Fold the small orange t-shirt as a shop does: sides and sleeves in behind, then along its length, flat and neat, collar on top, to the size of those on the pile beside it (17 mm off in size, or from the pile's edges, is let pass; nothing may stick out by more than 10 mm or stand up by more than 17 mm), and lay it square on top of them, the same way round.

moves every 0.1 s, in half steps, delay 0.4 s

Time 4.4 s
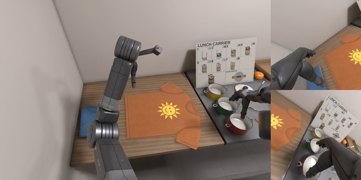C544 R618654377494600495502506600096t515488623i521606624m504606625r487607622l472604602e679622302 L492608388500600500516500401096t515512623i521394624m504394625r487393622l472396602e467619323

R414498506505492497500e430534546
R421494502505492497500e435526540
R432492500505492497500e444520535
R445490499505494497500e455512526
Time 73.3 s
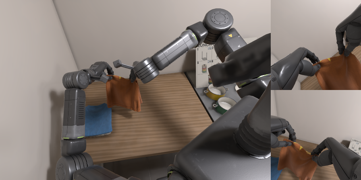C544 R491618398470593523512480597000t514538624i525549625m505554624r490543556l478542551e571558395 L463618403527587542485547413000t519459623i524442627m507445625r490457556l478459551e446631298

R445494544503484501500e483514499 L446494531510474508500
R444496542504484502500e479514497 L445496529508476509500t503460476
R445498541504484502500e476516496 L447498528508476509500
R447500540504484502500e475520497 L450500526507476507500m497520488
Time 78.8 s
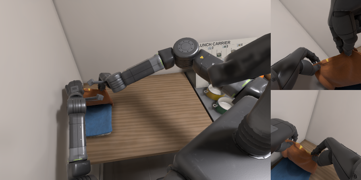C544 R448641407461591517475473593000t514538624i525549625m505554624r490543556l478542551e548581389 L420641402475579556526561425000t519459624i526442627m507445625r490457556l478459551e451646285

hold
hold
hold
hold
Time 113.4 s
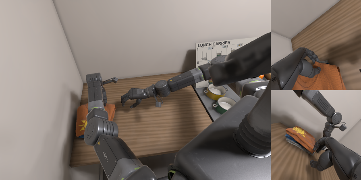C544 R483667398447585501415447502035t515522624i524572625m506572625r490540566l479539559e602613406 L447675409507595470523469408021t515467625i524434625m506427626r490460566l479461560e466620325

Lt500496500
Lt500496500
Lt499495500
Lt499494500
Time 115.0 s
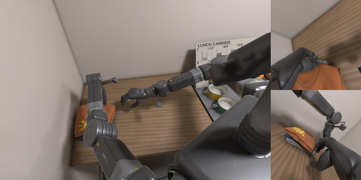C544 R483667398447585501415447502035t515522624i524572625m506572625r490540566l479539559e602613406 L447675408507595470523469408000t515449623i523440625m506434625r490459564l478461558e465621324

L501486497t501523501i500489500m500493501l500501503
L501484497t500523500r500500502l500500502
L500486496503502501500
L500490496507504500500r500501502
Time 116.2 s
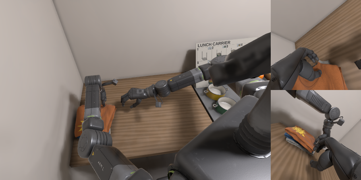C544 R483667398447585501415447502035t515522624i524572625m506572625r490540566l479539559e602613406 L446671408503598481519481404034t515478624i524429625m506428625r491460566l479460559e460627318

hold
L502500499
L503502501
L504504500
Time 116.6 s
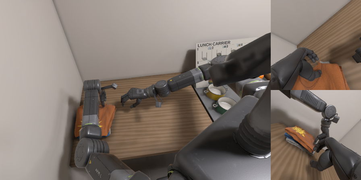C544 R483667398447585501415447502035t515522624i524572625m506572625r490540566l479539559e602613406 L446671408501599490516489402034t515478624i524429625m506428625r491460566l479460559e457631312

L504506500
L504508500
L503508498
L501506497
L501506497
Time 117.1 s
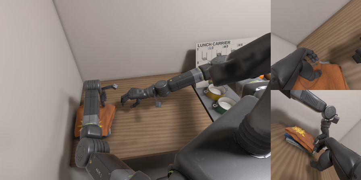C544 R483667398447585501415447502035t515522624i524572625m506572625r490540566l479539559e602613406 L446672408501599489515489402034t515478624i524429625m506428625r491460566l479460559e458632312

L499506498
hold
hold
hold
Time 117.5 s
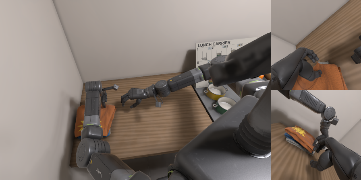C544 R483667398447585501415447502035t515522624i524572625m506572625r490540566l479539559e602613406 L447674408501599489515489402034t515478624i524429625m506428625r491460566l479460559e458632312

Lt500499500m500501500
Lt500495500i500504500m500505500
hold
Lt500495500i500504500m500505500
Lt500495500i500504500m500505500
Li500504500m500505500
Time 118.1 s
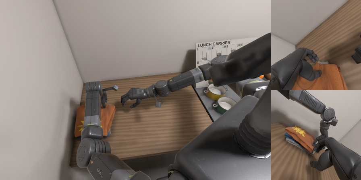C544 R483667398447585501415447502035t515522624i524572625m506572625r490540566l479539559e602613406 L447675408501599489515489402034t515478624i524429625m506429625r491460566l479460559e459632312

Lt500495500i500504500m500505500
Lt500495500i500504500m500505500
Lt500494500i500504500m500505500
Lt500494500i500504501m500500499
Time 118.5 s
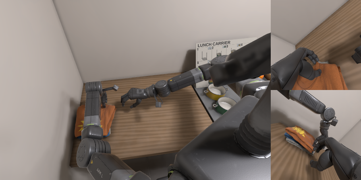C544 R483667398447585501415447502035t515522624i524572625m506572625r490540566l479539559e602613406 L447675408501599489515489402025t515474624i524433625m506435625r491460566l479460559e459632312

Lt500493499i500504500m500499499
Lt500493499i500505500
Lt500492499i500506499
Li500505500
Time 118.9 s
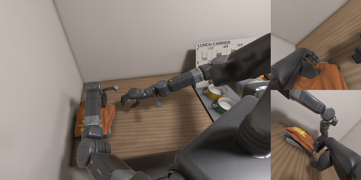C544 R483667398447585501415447502035t515522624i524572625m506572625r490540566l479539559e602613406 L447675408501599489515489402018t515471625i524438625m506439626r491460566l479460559e459632312

Lt500494500i500506500
Lt500494500i499505500
Lt500493499i499507499
Lt500491499i499504499m500501500
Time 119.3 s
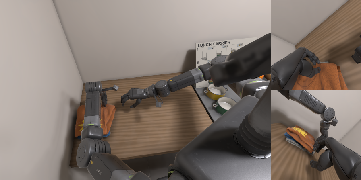C544 R483667398447585501415447502035t515522624i524572625m506572625r490540566l479539559e602613406 L447675408501599489515489402009t515466625i524444626m506438625r491460566l479460559e459632312

Lt503477491i497511496m499509497r500499498l500500499
Lt505464481i495516492m499517492r500500497l500500497
Lt507458473i493521489m499520490l501500497
Lt508465477r500500497
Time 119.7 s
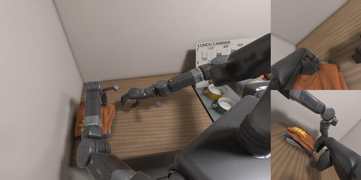C544 R483667398447585501415447502035t515522624i524572625m506572625r490540566l479539559e602613406 L447674408501599489516489402004t514462626i524449626m506438625r491460566l479460559e459632312

Li494518490r500500497l501499498
Lt507472481m502512493l500500498
Lm503509495r500500497l500500498
Ll500500498
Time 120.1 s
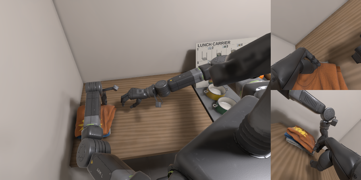C544 R483667398447585501415447502035t515522624i524572625m506572625r490540566l479539559e602613406 L447675408501599489516489402000t513449621i523454624m505445623r491460564l479460557e459633312

Lm498510494r499500497l500499498
Lt502472481i491520489m497511493l500499498
Lr500499498l500499498
hold
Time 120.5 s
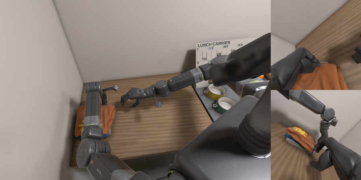C544 R483667398447585501415447502035t515522624i524572625m506572625r490540566l479539559e602613406 L447675408501599489515489402000t517444619i524453625m507449621r491460561l479460555e459633312

Lt503472481l500499499
Lr499499499
hold
Lt503471480r499499499
Lr500498499
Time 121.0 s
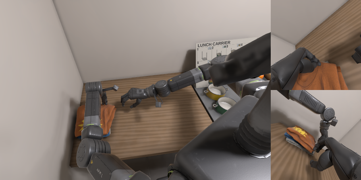C544 R483667398447585501415447502035t515522624i524572625m506572625r490540566l479539559e602613406 L447675408501599489516489402000t518444620i525453625m507449621r491459557l478458551e459633312

Lm498512493
Li491520489
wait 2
L502488496502500499500t505474482i492518490m500509494
L503480493t502490493i496508496m500500499r500501502l501501502
L505470490t501519504i500490501m501484506r500501504l501503504
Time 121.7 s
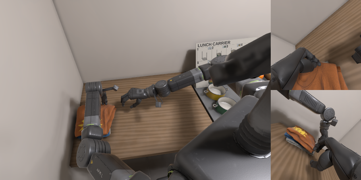C544 R483667398447585501415447502035t515522624i524572625m506572625r490540566l479539559e602613406 L447675408501599489515489402000t516443620i524453624m505450621r490457556l478458551e459633312

L508466486502500499500t501535506i501478502m501477507r500502509l501502507
L511470484503500501500i500479502m501477508
L512478478504500500500t499534508i501480503m501476509r500501505l500500504
L516486473m501478509
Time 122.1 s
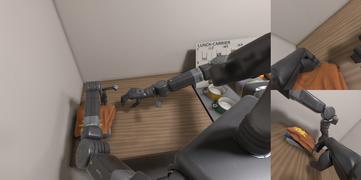C544 R483667398447585501415447502035t515522624i524572625m506572625r490540566l479539559e602613406 L447673408502599490515490402000t515440618i524453624m504454618r490458557l479459552e458633312

L519492470503500501500t499534509i502479505m500477511r500500501
L518494468503500501500t498534509i503479506r500500501l500500501
L518498468503500501500t498534508i503479506m500477511
L515496472504500500500t497534508i504478506
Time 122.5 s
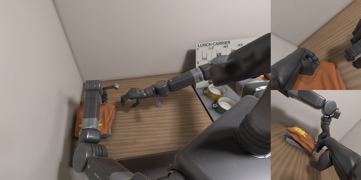C544 R483667398447585501415447502035t515522624i524572625m506572625r490540566l479539559e602613406 L449668405502600492515492402000t516444615i523450621m505453615r490459565l479461559e456634309

L514498477i501488502m500482507
L508498486t499507501i499498500m501495501
L505498492
Lt501500501i499501499m501500500
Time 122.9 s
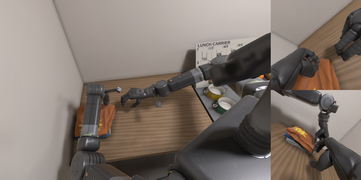C544 R483667398447585501415447502035t515522624i524572625m506572625r490540566l479539559e602613406 L453667399501600494516494401014t515465621i525434626m505438623r490460566l478461560e454637303

hold
hold
L499500498
L499506498t501499501i499500500
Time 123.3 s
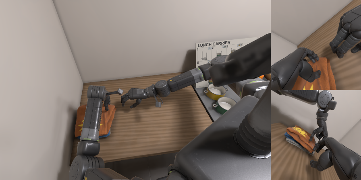C544 R483667398447585501415447502035t515522624i524572625m506572625r490540566l479539559e602613406 L454667397501600495515495401034t513478623i525429627m506429626r490460566l478461560e454639300

L501510497
L502512499
L502510499i500500499
L499510498
L501510497
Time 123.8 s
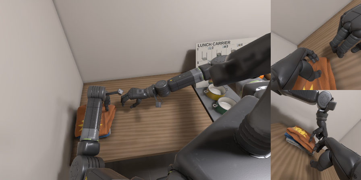C544 R483667398447585501415447502035t515522624i524572625m506572625r490540566l479539559e602613406 L454668397501600495515495401033t514477624i524429626m506430626r490460566l478461560e454639300

L501512497
L501512497
L499510498
L500510500
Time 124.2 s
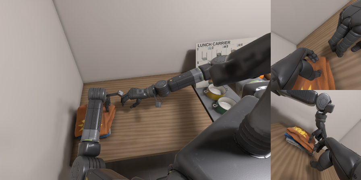C544 R483667398447585501415447502035t515522624i524572625m506572625r490540566l479539559e602613406 L454670397501600495515495401032t514477624i524430625m506430626r490460566l478461560e454640300

L502510499
L501512497t501500500
L501498497
Li500500501
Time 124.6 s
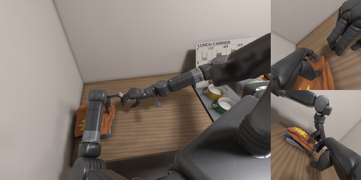C544 R483667398447585501415447502035t515522624i524572625m506572625r490540566l479539559e602613406 L454673397501600495515495401032t514477624i524430625m506430626r490460566l478461560e455641299

hold
hold
hold
Lt501499500
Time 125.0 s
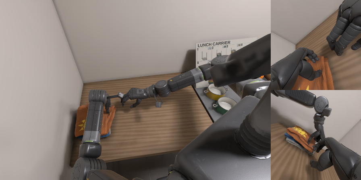C544 R483667398447585501415447502035t515522624i524572625m506572625r490540566l479539559e602613406 L454673397501600495515495401032t515477624i524430625m506430625r490460566l478461560e455642299

hold
hold
L501502497
L501504497i499500499m501500499
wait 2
L501504497
hold
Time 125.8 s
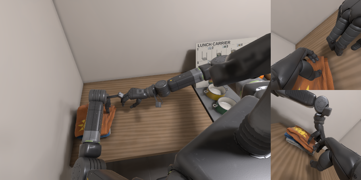C544 R483667398447585501415447502035t515522624i524572625m506572625r490540566l479539559e602613406 L454673397501600495515495401032t515477624i524430626m506430626r490460566l478461560e455642299

Lm499499501
L501504497i501499501
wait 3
Lt500495500i500506500m500505500
L501506497
Lt500495500i500507500m500505500
Lt500494500i500507500m500505500
L499504498t500498500i500507500m500505500
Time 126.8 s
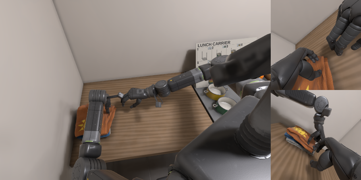C544 R483667398447585501415447502035t515522624i524572625m506572625r490540566l479539559e602613406 L454674397501600495515495401032t515477624i524430626m506429625r490460566l478461560e455642299

Li500507499m500505500
Li500508499m500506500
Li499508499m500506500
Lm500506499
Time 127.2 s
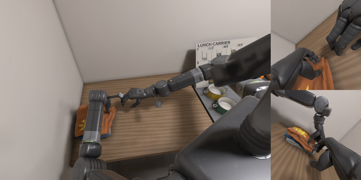C544 R483667398447585501415447502035t515522624i524572625m506572625r490540566l479539559e602613406 L454674397501600495515495401024t514475625i524437626m506435626r490460566l478461560e455642299

Li499507499m500506499
Li500506499m500506499
Li500506499m500505500
Li500506499m500505500
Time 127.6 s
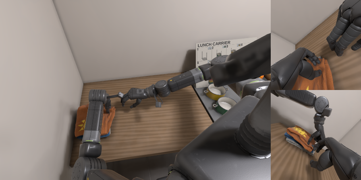C544 R483667398447585501415447502035t515522624i524572625m506572625r490540566l479539559e602613406 L454674397501600495515495401019t514477625i524444626m506442626r490460566l478461560e455641299

Lm500505500
Lm500506500
Lt502479495i497506497m499507496r500500499l501500499
L500506496t504462487i494514494m498514491r500500497l501500497
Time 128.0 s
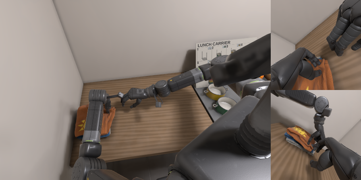C544 R483667398447585501415447502035t515522624i524572625m506572625r490540566l479539559e602613406 L454674397501600495515495401013t514477625i524449626m506447625r490460566l478461560e455641299

Lt507451476i492520490m497519486
Lm498518487r500500497
L501504497t507454476m497519487r500500497l500500498
Lm497520487l500500498
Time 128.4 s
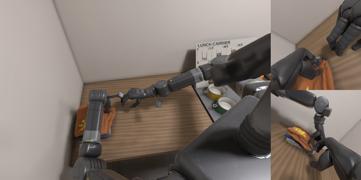C544 R483667398447585501415447502035t515522624i524572625m506572625r490540566l479539559e602613406 L454674397501600495515495401004t514472625i524453624m506452625r490460566l479461559e455641299

Lt507454476i492519489r500500497l501500498
Lm497521487r500500497l501499498
L501506497t507454476m497521486l500499498
Lr500499497l500500498
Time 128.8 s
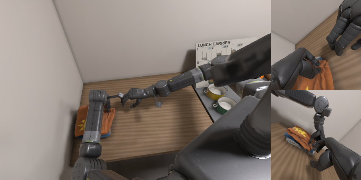C544 R483667398447585501415447502035t515522624i524572625m506572625r490540566l479539559e602613406 L454674397501600495515495401001t514469624i524454624m506453625r490460562l479460556e455642299

Ll500500498
L501504497l500499498
Lr499499499
hold
Lr499499499
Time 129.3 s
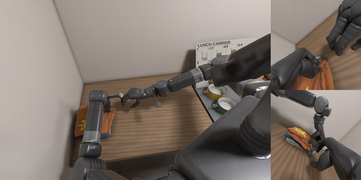C544 R483667398447585501415447502035t515522624i524572625m506572625r490540566l479539559e602613406 L454674397501600495515495401001t514469624i524453625m506453625r490460558l479460553e455642299

Lr500499499
hold
Lr500499499
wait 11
L501500497
L500494496503500501500
L500486493506500501500
L499478491506500501500
L502472492506500501500
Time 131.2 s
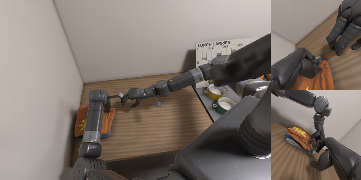C544 R483667398447585501415447502035t515522624i524572625m506572625r490540566l479539559e602613406 L454674397501600495515495401001t514469624i524453625m506453625r490457556l478459551e455642299

L499468491506500501500
L500468493507500500500
L500472493507500500500
L501478494506500501500t507454476
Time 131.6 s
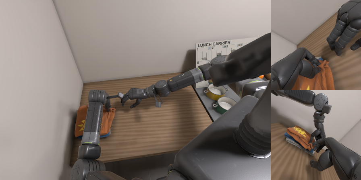C544 R483667398447585501415447502035t515522624i524572625m506572625r490540566l479539559e602613406 L454671396500600498515498401001t514469624i524453625m506453625r490457556l478459551e454642298

L501482494
L500488496503500501500
Lt507454475
hold
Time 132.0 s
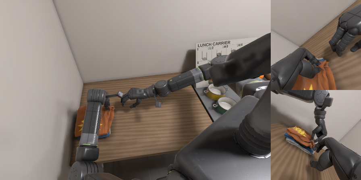C544 R483667398447585501415447502035t515522624i524572625m506572625r490540566l479539559e602613406 L454666395500600502516502401001t514469624i524453625m506453625r490457556l478459551e453642296

hold
hold
R500498500496502500500t500503500i500498500m500499500 L502496499
R500496500490506504500t501515497i499493499m500493498r500501498l500501499 L502494499
